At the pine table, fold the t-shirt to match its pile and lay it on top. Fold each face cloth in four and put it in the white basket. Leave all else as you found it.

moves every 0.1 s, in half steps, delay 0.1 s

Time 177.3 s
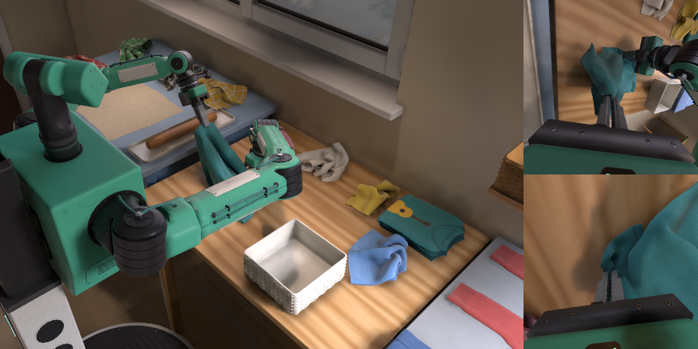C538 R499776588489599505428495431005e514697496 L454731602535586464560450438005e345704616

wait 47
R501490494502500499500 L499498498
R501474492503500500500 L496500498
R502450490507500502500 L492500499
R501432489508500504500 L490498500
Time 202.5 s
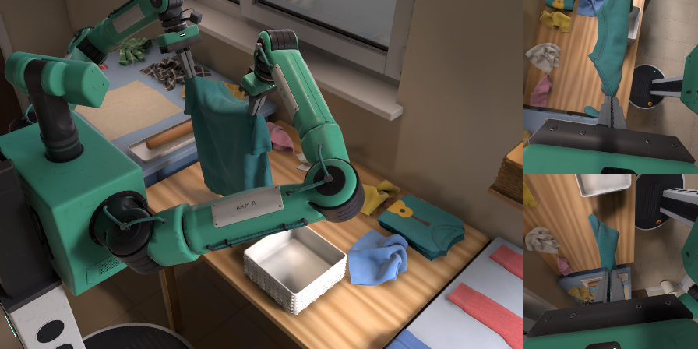C538 R495668525474593527428500431004e536651428 L450670571526593473428500430002e364669616

R441496440 L438498442
R445498444 L442500447
R446498446 L446500449e473490499
R447500448 L446502449
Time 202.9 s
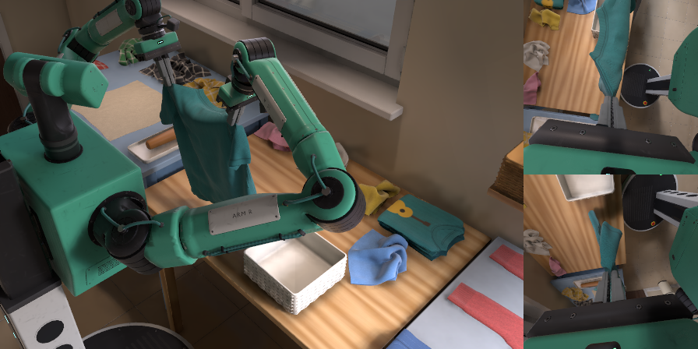C538 R483668512474593528428500431004e535650419 L438670559527593473428501430002e358668617

R447504448499500498500 L446504446501500502500
R446514446 L444512447503500503500
R446522446497498500500e493494475 L446522449
R448528449497498500500e495498478 L450532451
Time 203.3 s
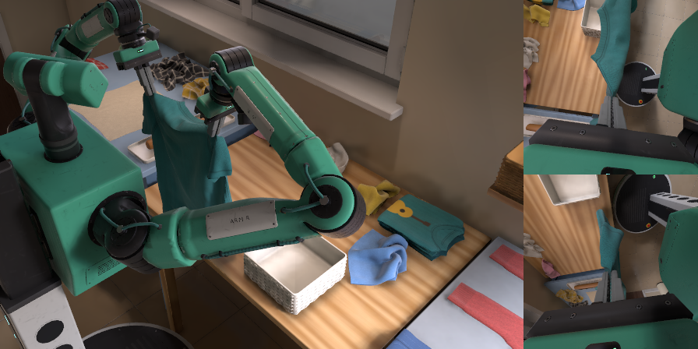C538 R472670502475593527427501431004e534649414 L427671548526593474429501430002e353665616

R456534456496500498500e497500484 L455536457503500503500
R469538468 L468538470
R482542481497500497500 L482542481503502503500
R492548493496500495500 L494548492503500503500
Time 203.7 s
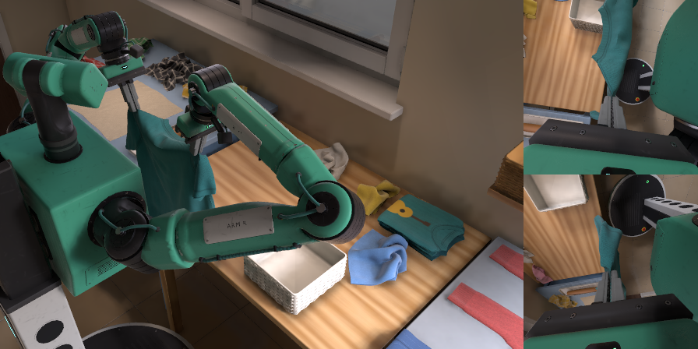C538 R463677493476594525428500431004e533649410 L418678540525594475429500430002e349666616

R499554498495500497500 L500556500504500505500
R503562503495500497500 L502560506505500506500
R507564505496498495500 L506562508507500505500e501524504
R508560507496498495500 L509558508505500503500e501526504
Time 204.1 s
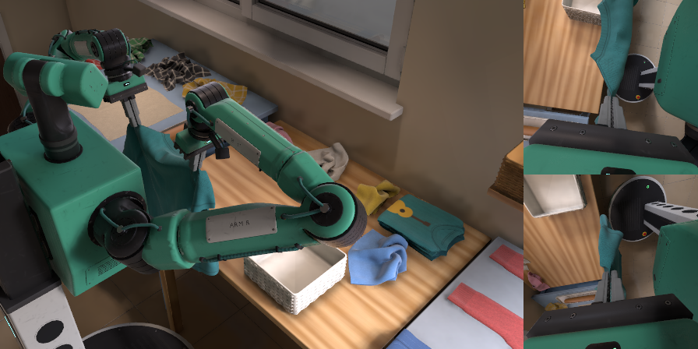C538 R462689493479595522428500431004e535652412 L417690539521595477428499430002e350671617

R510554510496500495500 L512554511504500502500e500526503
R519548520 L519548520504500502500
R530544530497500497500e508518516 L530544530504500502500
R540542537497500497500 L540542537503500503500
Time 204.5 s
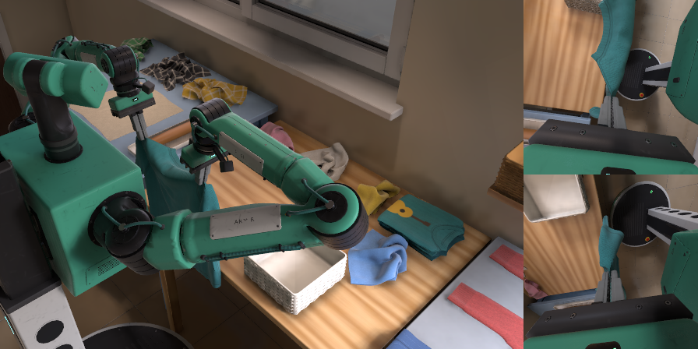C538 R465701495481596520428500431004e537656416 L420702542519596481428500430002e350676618

R547540545497500497500 L547540545503500503500
R553540552497500497500 L554538551
R558538556 L559536557504500502500
R559536557499500496500e507520528 L561536559
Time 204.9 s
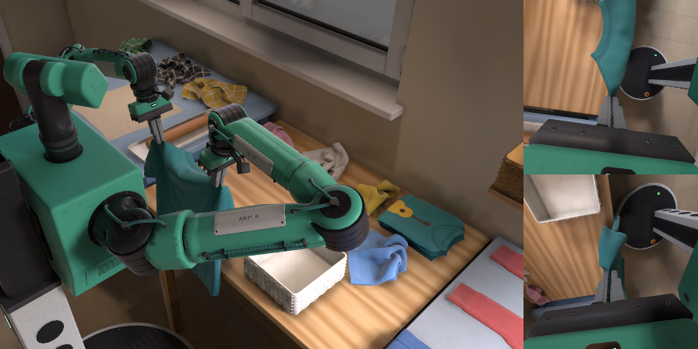C538 R475710505483597517428499431004e539661421 L430711552516597482428499431002e352683618

R559536557499500496500e504514533 L562534558504500502500
R557534557499500496500 L558530556
R555532556497500497500 L556530553503500500500
R554530551 L554528551504498499500e529508497
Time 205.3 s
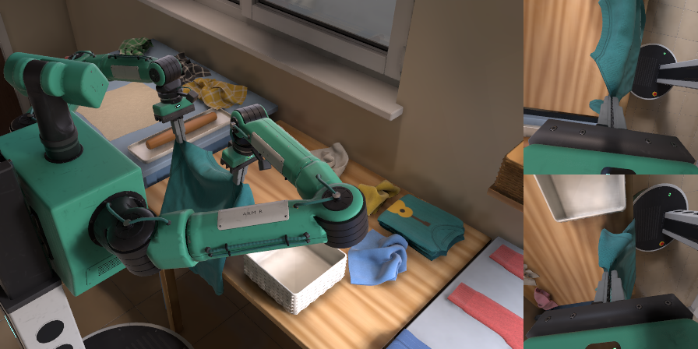C538 R488718517485598515428500430004e540665427 L443719564514598484428499431002e357688618

R550528549499502496500 L553528550506498501500
R550528549499502496500 L553526550
R552528551499500496500 L553528550503500500500
R553528552 L554526551503500500500
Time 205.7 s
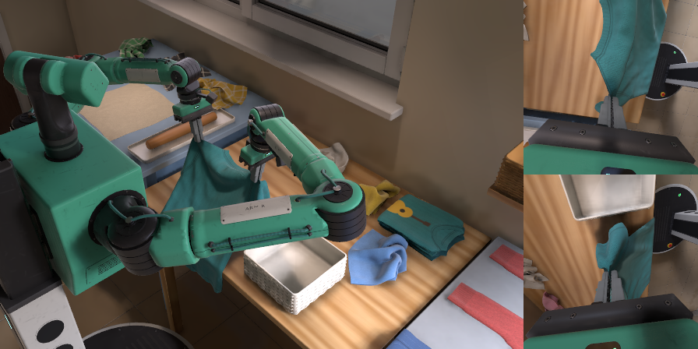C538 R499724528487598513428500431004e540668435 L454726575513598486428500430002e363690618

R552526551499500496500 L553524550504500502500
R552524551e494508546 L553522550
R552524551497500497500 L554522551503500500500e543502493
R553522552 L554522554503500500500
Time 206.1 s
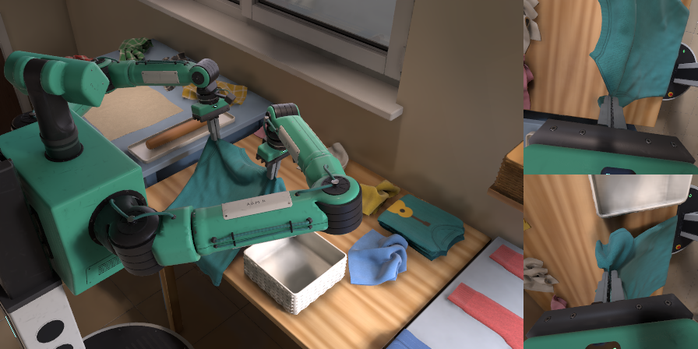C538 R511730539488599512428500431004e540671443 L466732586511599488428500430002e371693617

R552520551499500496500 L553518550504500502500
R544516542 L543514540
R531510529 L531508529
R514504514 L514502514
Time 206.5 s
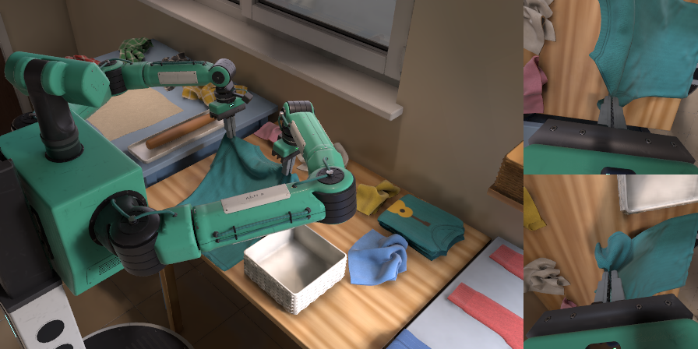C538 R522735550490599510428500431004e538674452 L477736597510599489428499430002e380693615

hold
R499498498 L499496498
hold
hold
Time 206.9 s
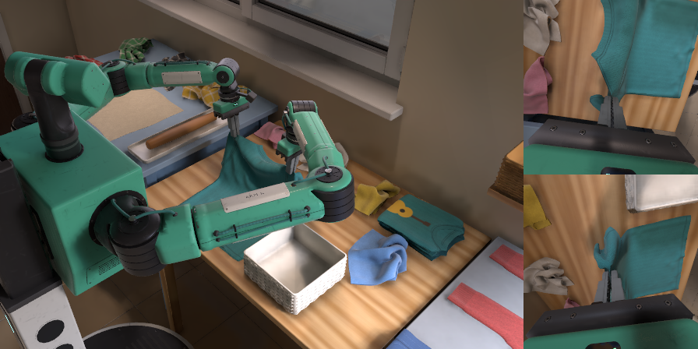C538 R524736552490599511428500431004e538675454 L479737599510599490428500430002e381693615

hold
hold
hold
hold
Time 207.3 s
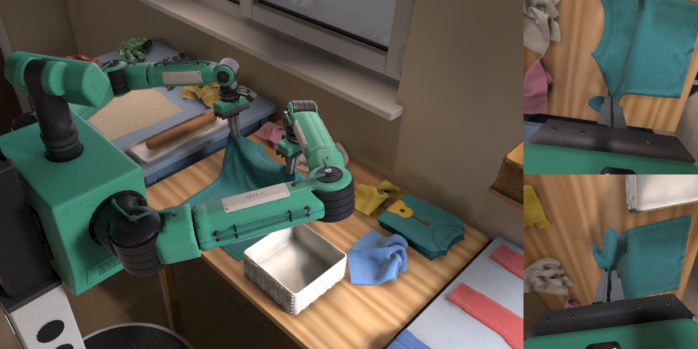C538 R524736552490599511428501431004e538675454 L479737599510599489428500430002e381693615

hold
hold
hold
hold
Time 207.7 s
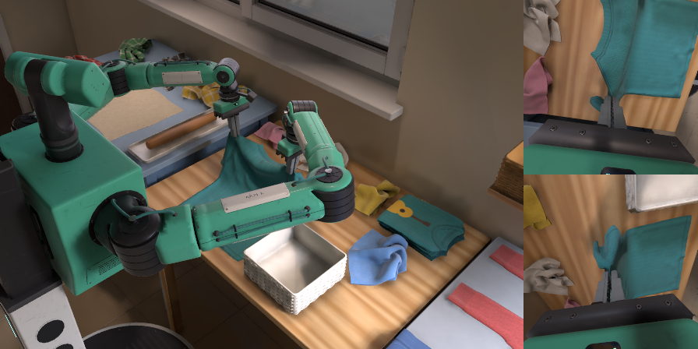C538 R524736552490599511428501431004e538675454 L479737599510599489428500430002e381693615

hold
hold
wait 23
R504506505499500498500 L505508503501500502500
R510516512 L513518510
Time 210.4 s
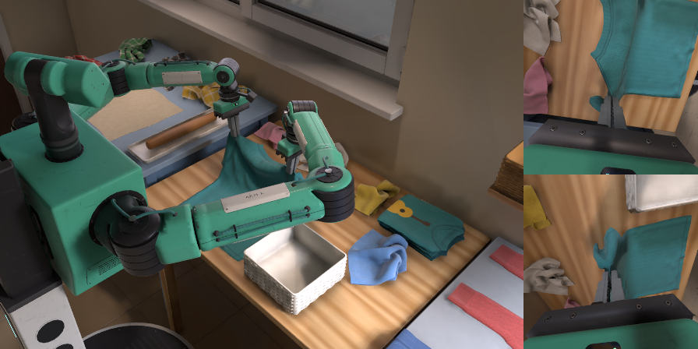C538 R524736552490599511428501431004e538675454 L479737599510599489428500430002e381693615

R518530522496500498500 L523530515504500502500
R520538528 L529536520
R518540529497500497500 L532540518504500502500
R516540529 L531540516
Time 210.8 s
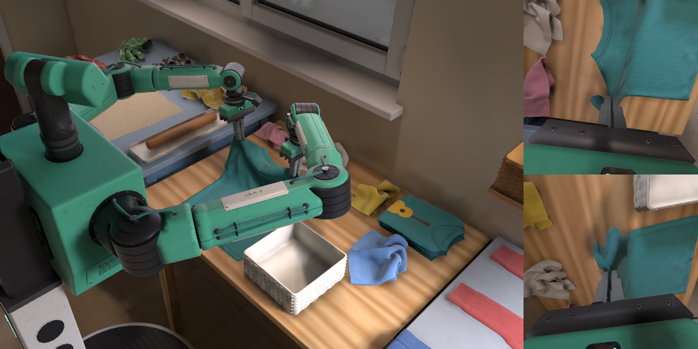C538 R527742556491599508428500431004e537677459 L483743602509599491428500430002e386695613

R512540531499500496500 L531540513504500502500e541510484
R511540532 L532538510
R505540535499500498500 L535538505
R505540535499500498500 L537540504503500500500
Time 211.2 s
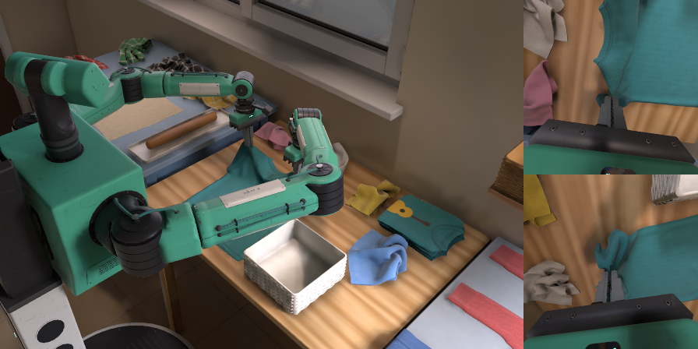C538 R530751563493600507428500431004e534682467 L490752605507600493428500430002e393698610

R502538534497500497500 L535540502
R502538532 L532538502501500502500
R504536527500500497500 L528536503503500500500
R507536525500500497500 L525536505503500500500
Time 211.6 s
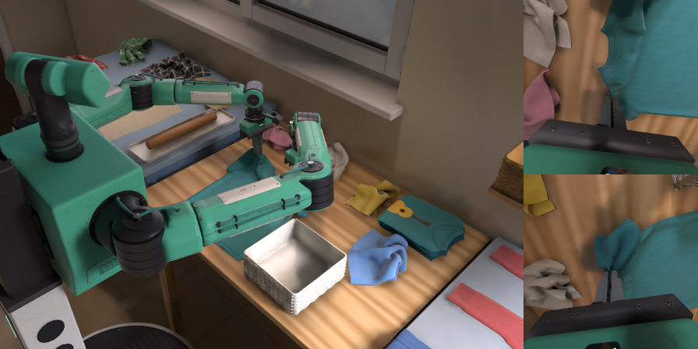C538 R531759571494600505428499431004e530688476 L498761606506600494428499430002e401702606

R510538522 L523538510
R511540520 L522538511
R510534515 L516534510
R509528511 L512528508
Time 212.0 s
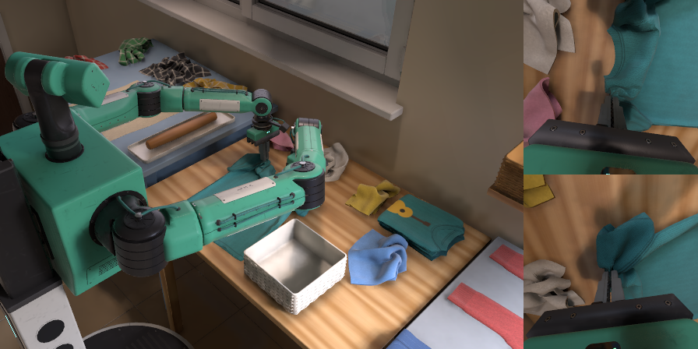C538 R534768576495600505428500431004e526693482 L503769608505600494428500431002e407705602

R508516507 L506518508
R509508498 L499508508
R512504490 L490502513
R516504482 L483502517e494496505
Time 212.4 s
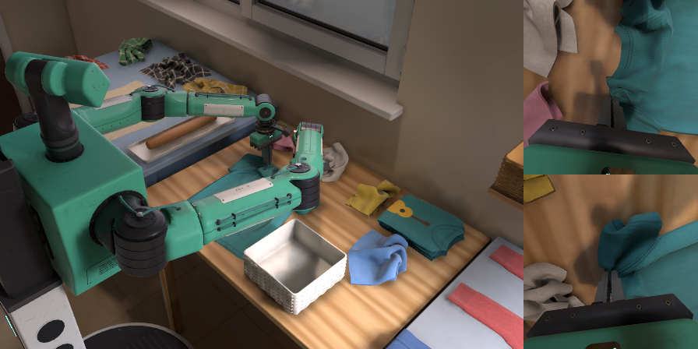C538 R536772577495600505428500431004e524696485 L505774610505600495428500431002e410707600

R524502475 L478502523
R526500471 L473498527
R524498473 L475498523
R518498478 L480498519
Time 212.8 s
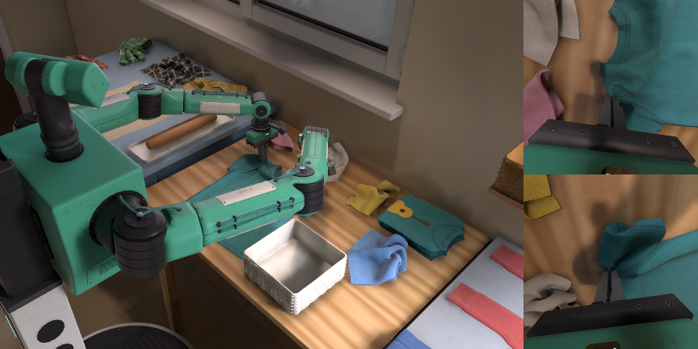C538 R541773573495600505428500431004e526696481 L501774615505600495428500431002e406707602

R508498488 L489498509
L494498502
hold
hold
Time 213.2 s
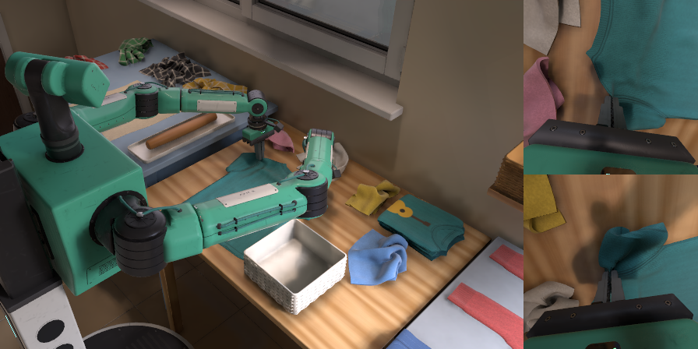C538 R543773570495600505428500431004e528696479 L498775618505600495428500431002e404707603

hold
hold
R500492500500500500526 L500494500500500500528
R501484502 L501488502
R501476502 L503478500
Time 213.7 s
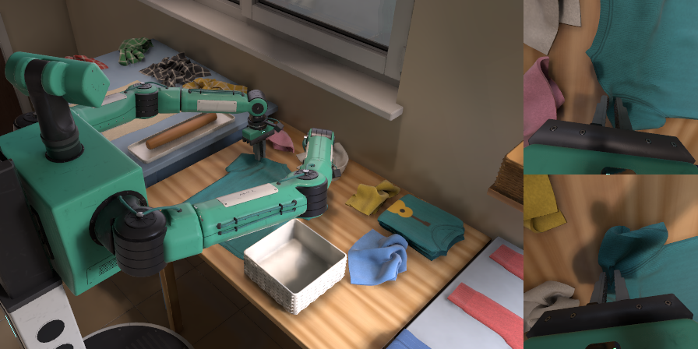C538 R543773571495600505428500431025e527696479 L498774618505600495428500431025e404707603

R503470500 L500470500500498500500
R502464499499492498500 L497460497501492502500
R501458494500482497500 L491452492501482502500
R500454487500472497500 L481438480501474502500
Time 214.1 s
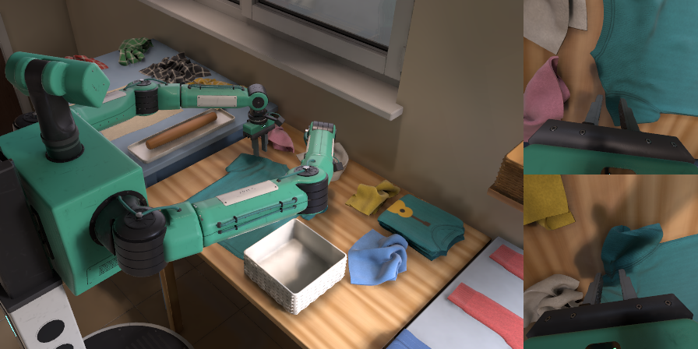C538 R544766571496600505431500428030e528693479 L498768618505600495431500428030e404704604

R502452480499466496500 L469430468501466504500e474468519
R501454479499464496500e507470489 L460430457501464504500
R501462476497464497500 L457436453501464504500
R501476476499462498500 L456446446499462506500
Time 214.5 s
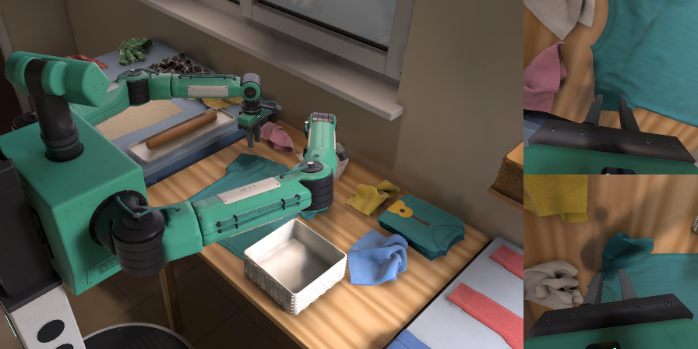C538 R545757567497600503450502413030e530687475 L492754611504600497450500413030e398698608

R498488476499460498500 L456456440499460506500
R498490476499462498500 L458462429500460503500
R495490475499460498500 L456462417500460503500
R496492473499460498500 L457464409500460503500
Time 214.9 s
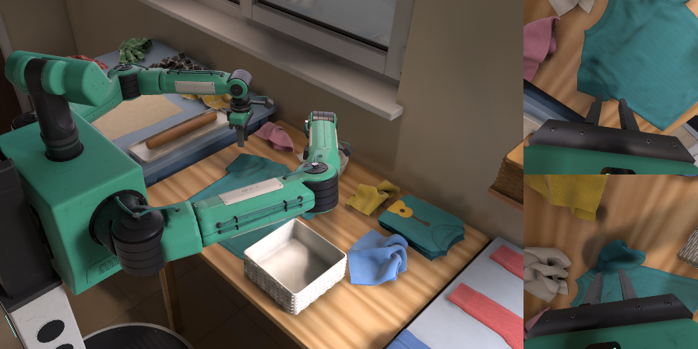C538 R544755563498600502476501403030e532685471 L483745598503600499477499403030e390695612

R496494473502460499500 L458468400500460503500e497490503
R495494475502460499500 L462472397500460503500
R495494475499460498500 L465474397500460503500
R494494477499460498500 L471480397500460503500
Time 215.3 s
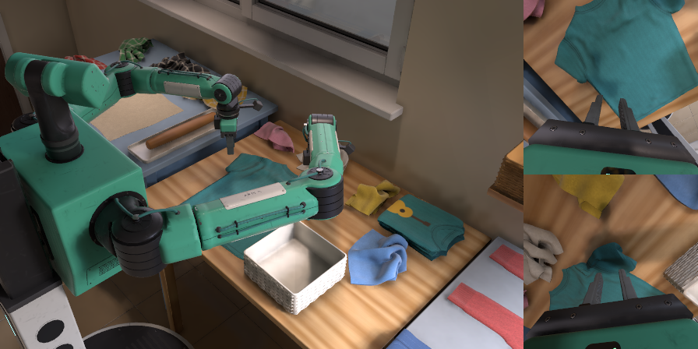C538 R544754558499600502506502400030e535684466 L475738578502600500506500400030e388693613

R494498479499462498500 L476488404500460503500
R493498482499464498500 L485494409500462503500
R495498484500466500500 L492498417500466503500
R495500484500470500500 L496506419498470501500
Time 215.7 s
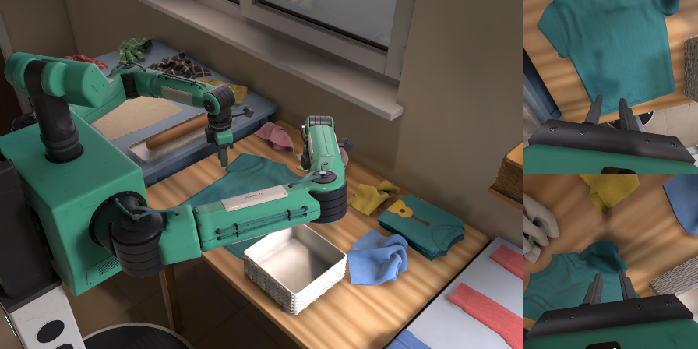C538 R543753554500600500533500406030e536684462 L471736558501600501534500406030e394693611

R494502487500472500500 L500512418500472500500
R494502487500472500500 L506520418500472500500
R496500488500472500500e503498495 L508526418500474500500e553512470
R496502488500474500500e502500499 L513532417500474500500
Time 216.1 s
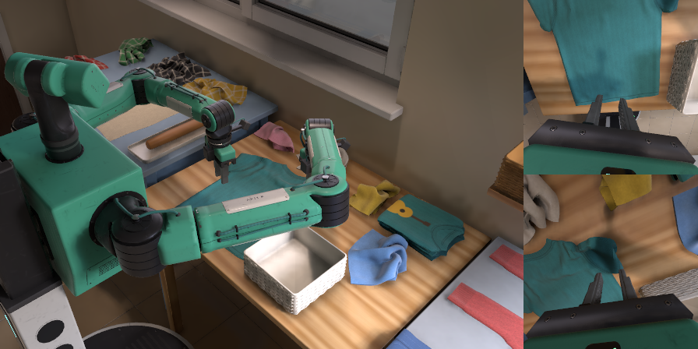C538 R542754551500600501552501415030e537684459 L472739541500600501553500415030e404695605

R494502489500474500500e500498497 L518534418500472500500
R494506489500472500500 L526542417499472498500
R497504493500472500500 L527548422499474498500
R496502495500478500500 L524540437500478500500
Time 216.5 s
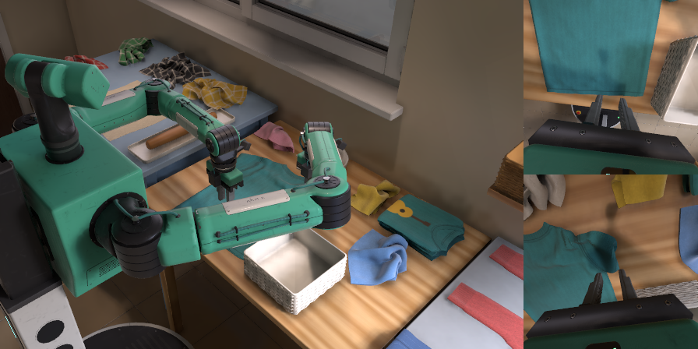C538 R541755549499600500568501427030e537684458 L477748524500600500568500427030e417699597

R495502497500484500500 L516530453500484500500
L510514477499492498500
R497498500 L501504492
hold
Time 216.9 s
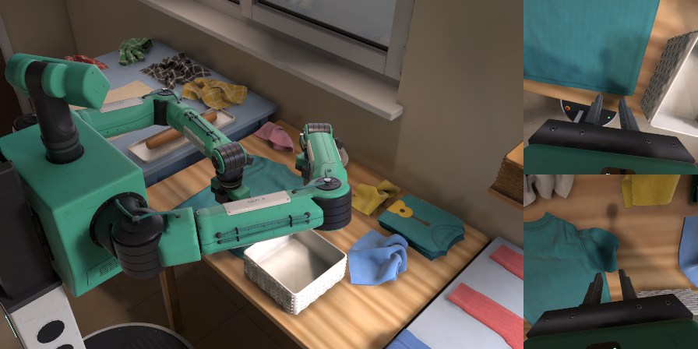C538 R541756548499600500575501434030e538684457 L480753516500600500575500434030e424704589

hold
hold
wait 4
R498504501499500498506 L500508497500500500506
R501510504 L503518495
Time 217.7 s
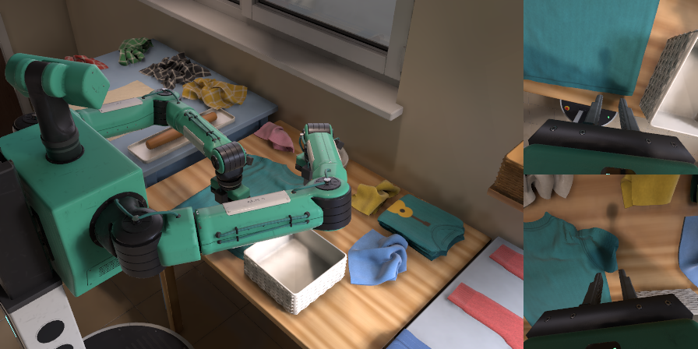C538 R541756548499600500575501434030e538684457 L480753516500600500575500434030e424704589

R503520507500500500500 L507528489
R505526509 L510534487
R506528511 L510540484
R507526512 L512540483
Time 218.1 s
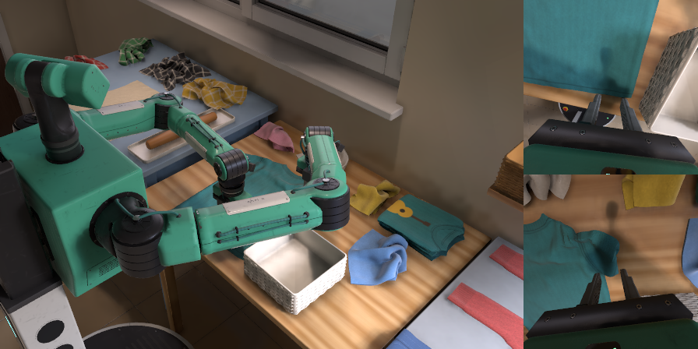C538 R542760550499600500575500433036e537686459 L482759514500600500575500434036e425707587

R506526511 L512540483
R505526509500502500500 L510538484
R505522509 L507532487500502500500
R502514506 L505520491
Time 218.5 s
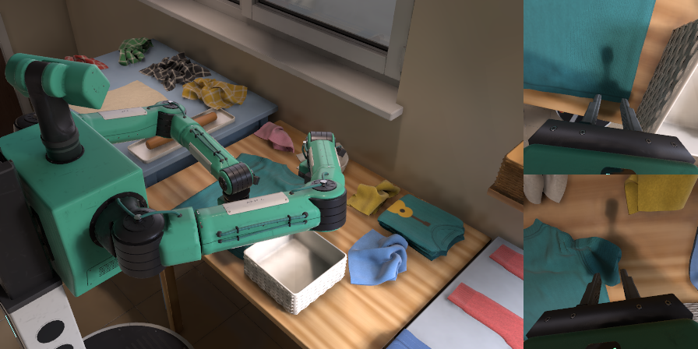C538 R544766552499600500574501433036e536690462 L485768511500600500575500434036e427712583

R500506503 L502510496
hold
hold
hold
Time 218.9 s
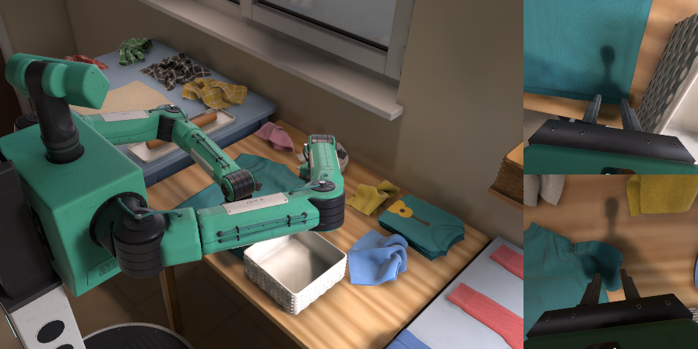C538 R545768553499600500574501433036e535691463 L486771509500600500574500433036e428714582

hold
hold
R498496501
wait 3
R497504500 L497504500e498496501
R497510500 L497510500
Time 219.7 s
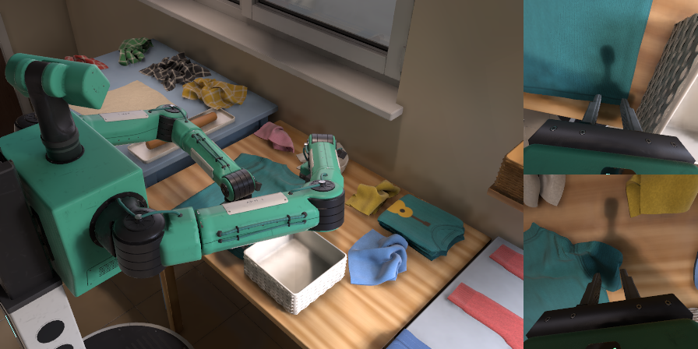C538 R545768553499600500574501433036e535691463 L486771509500600500574500433036e428714582

R497518500 L498518501
R497522500 L497522500
R497524500 L498524501
R497524500 L498524501
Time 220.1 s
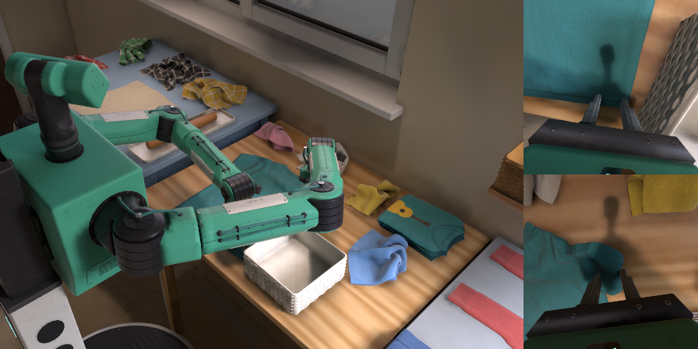C538 R545772553499600500574501433036e535693464 L486774509500600500574500433036e428715581

R499520498 L497520500
R499514498 L499512498
L499506498
hold
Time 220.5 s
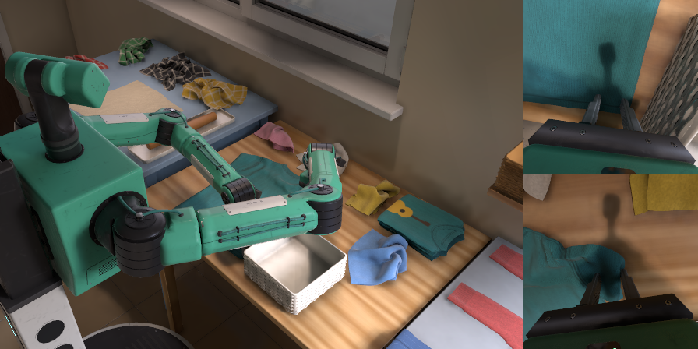C538 R545776553499600500574501433036e535695464 L486778509500600500574500433036e427717581

hold
hold
R497502500500500500490 L497506500500500500490
R497502500500500500490 L497506500500500500490
R499502498499500498490 L497506500500500500490
